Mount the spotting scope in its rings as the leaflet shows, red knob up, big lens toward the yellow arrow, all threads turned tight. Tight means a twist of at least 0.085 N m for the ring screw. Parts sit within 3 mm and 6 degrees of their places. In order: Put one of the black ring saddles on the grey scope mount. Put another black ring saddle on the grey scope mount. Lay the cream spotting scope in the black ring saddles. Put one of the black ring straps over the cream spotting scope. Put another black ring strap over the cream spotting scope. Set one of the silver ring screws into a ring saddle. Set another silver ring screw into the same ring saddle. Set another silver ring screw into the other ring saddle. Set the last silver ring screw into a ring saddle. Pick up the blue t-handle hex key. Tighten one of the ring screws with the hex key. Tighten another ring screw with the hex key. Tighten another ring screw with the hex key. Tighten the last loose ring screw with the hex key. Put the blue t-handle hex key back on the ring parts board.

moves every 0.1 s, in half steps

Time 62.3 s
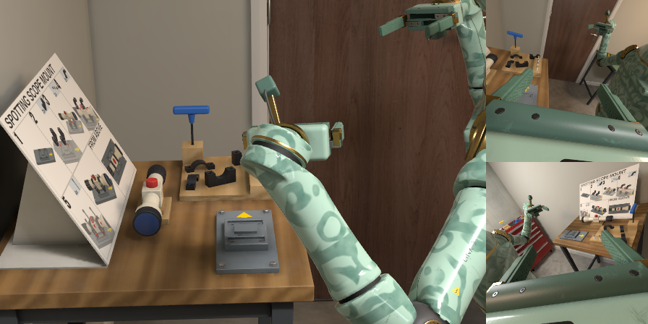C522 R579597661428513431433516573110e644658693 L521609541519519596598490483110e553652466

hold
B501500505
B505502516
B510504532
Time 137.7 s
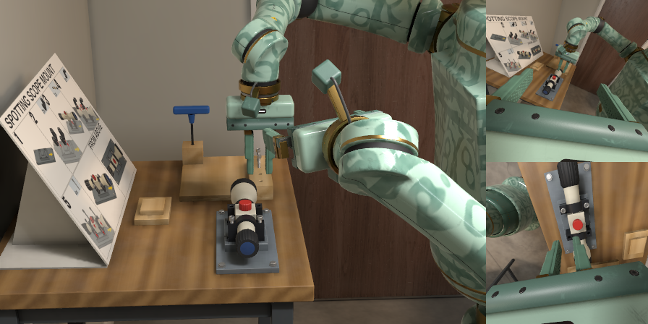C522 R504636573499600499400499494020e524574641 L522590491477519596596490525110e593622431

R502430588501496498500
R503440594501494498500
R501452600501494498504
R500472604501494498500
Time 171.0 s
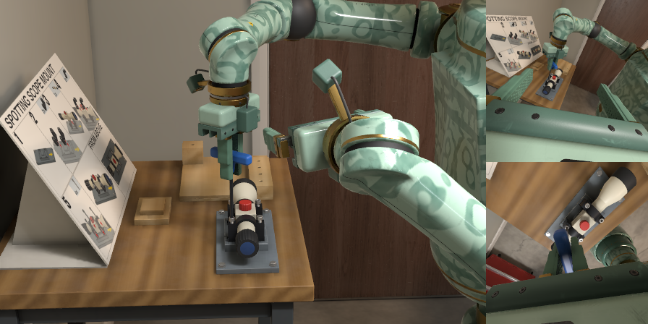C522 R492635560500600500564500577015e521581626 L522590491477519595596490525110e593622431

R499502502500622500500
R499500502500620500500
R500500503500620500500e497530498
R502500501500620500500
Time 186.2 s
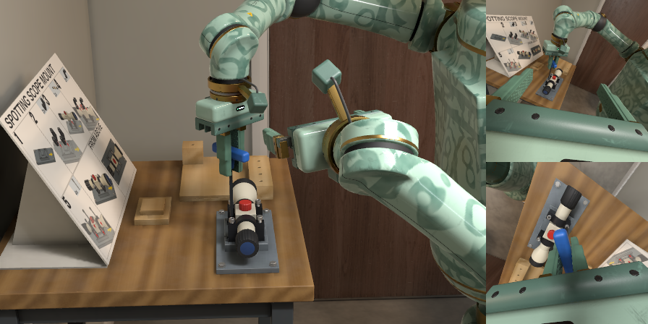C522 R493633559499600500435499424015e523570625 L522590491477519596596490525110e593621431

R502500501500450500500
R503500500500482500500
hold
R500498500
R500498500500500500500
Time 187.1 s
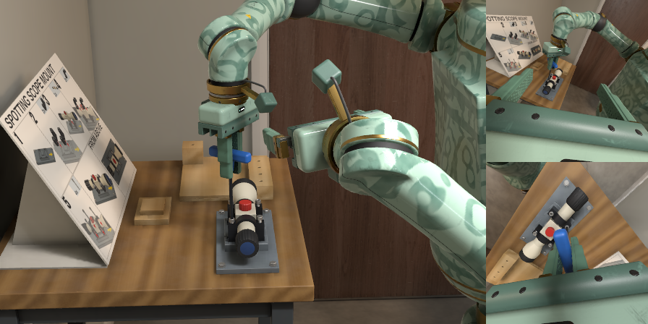C522 R492634559500600499447500415015e523571625 L522590491477519595596490525110e593621431

R502504501500542500500
R500504500500578500500
R500502500500602500500
R500502500499614502500
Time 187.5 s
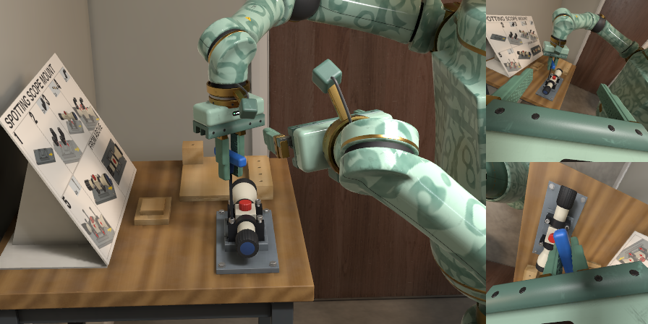C522 R492635559500600499413500450015e523572625 L522590491477519595596490525110e593621431

R500500500499620502500
R500500500500622500500e496516502
R500500500500620500500
R500500500500620500500
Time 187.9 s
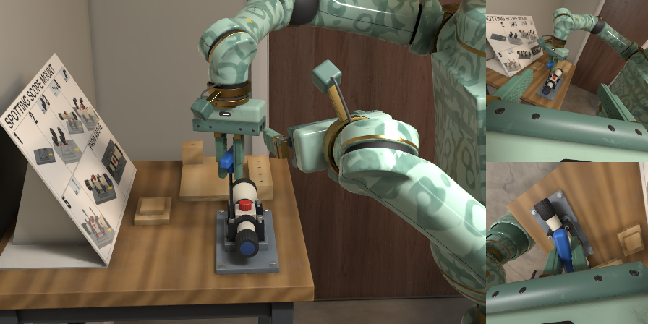C522 R492635559500600500407500536015e522575626 L522590491477519595596490525110e593622431

R500500500499620502500
R500500500500622503500
R500500500500622500500
R499500502500620500500e498520503
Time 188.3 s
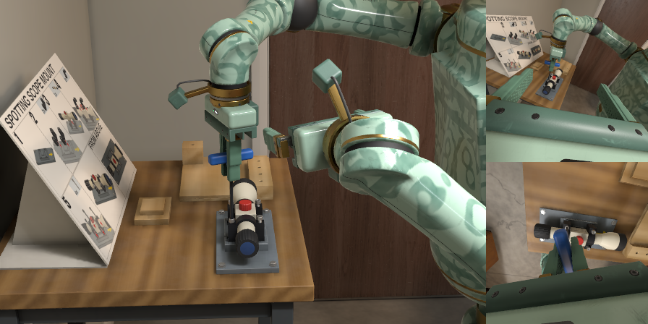C522 R492635559500600500470500595015e522577626 L522590491477519595596490525110e593622431

R499500502499620502500
R499500502499622502500
R499500502500622500500
R499500502500622500500
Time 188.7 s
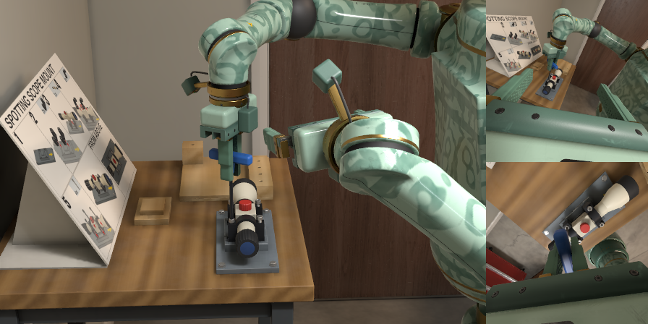C522 R492635560500600500555500584015e521581626 L522590491477519595596490525110e593622431

R500500500502622501500
R502500501500618503500
R502500501499610502500e497526500
R499500502500594500500
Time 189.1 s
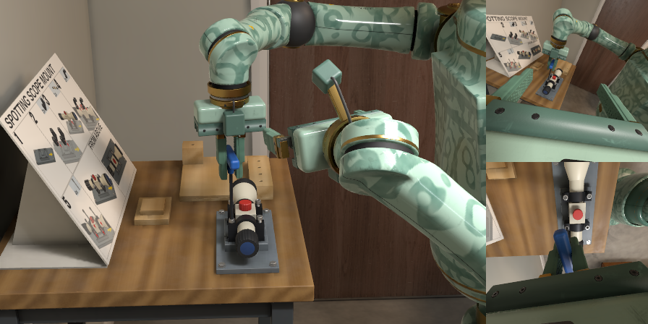C522 R492635560500600500599500512015e521586626 L522590491477519596596490525110e593622431

R499500502500558500500
hold
hold
hold
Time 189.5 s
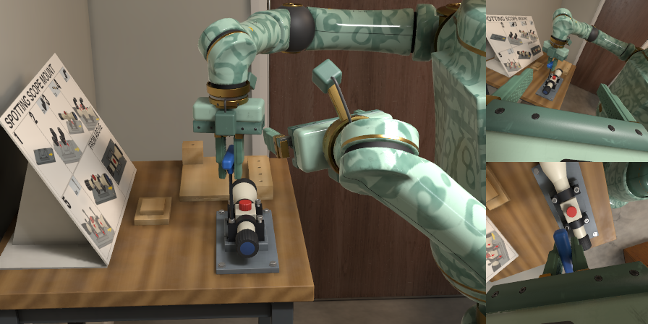C522 R492635560500600500599500487015e521587626 L522590491477519595596490525110e593622431

R500492500502488501500
R500484500502474501500
R500484500502450501500
R503492500500426500500
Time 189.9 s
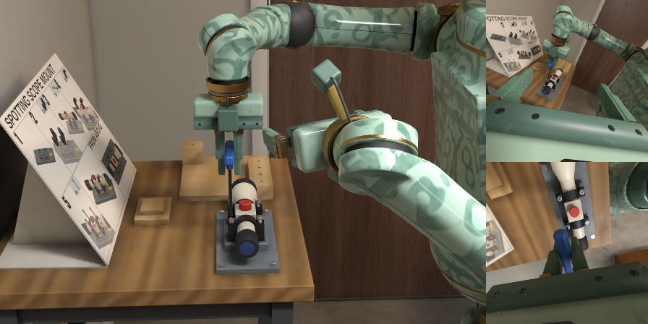C522 R492633560500600501600500507015e521585626 L522590491477519596596490525110e593622431

R503496500500402500500
R500498500500388500500
R500498500500382500500
R501498498500380500500
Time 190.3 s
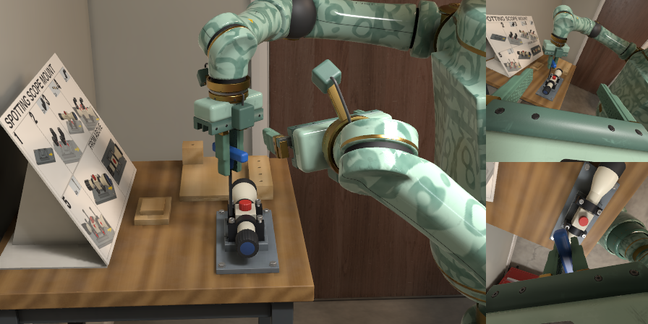C522 R492633559499600500566500575015e521580626 L522590491477519596596490525110e593622431

R503498500500380500500
R502500501500380500500
R500498500500380500500
R500498500500380500500e501490498
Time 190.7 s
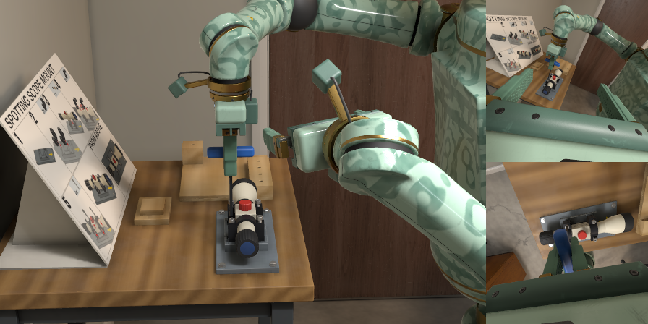C522 R492633559499600500483500599015e522576626 L522590491477519596596490525110e593622431

R501498498500378500500
R503500500500378500500
R502500501500380500500
R502498501501380498500
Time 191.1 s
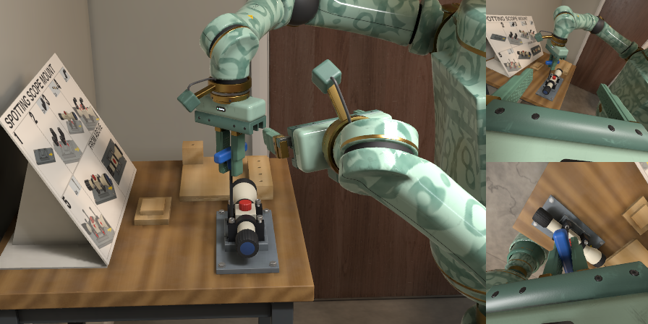C522 R492633559499600499412499548015e522574626 L522590491477519596596490525110e593622431

R502498501501378498500
R503498500500378500500
R503500500500380500500
R502498501500382500500
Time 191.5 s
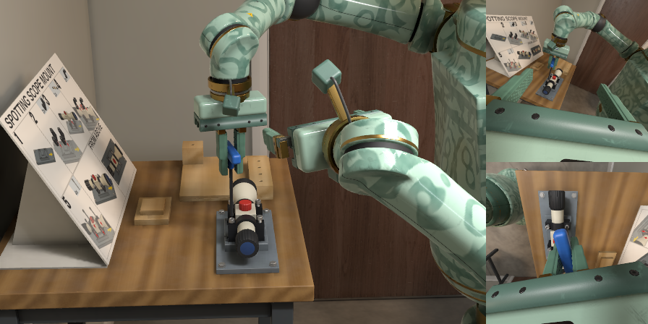C522 R493633559499600499408499462015e523571625 L522590491477519596596490525110e593622431

R500500500500394500500
R500498500501414498500
R502498501501450498500
R502498501500482500500
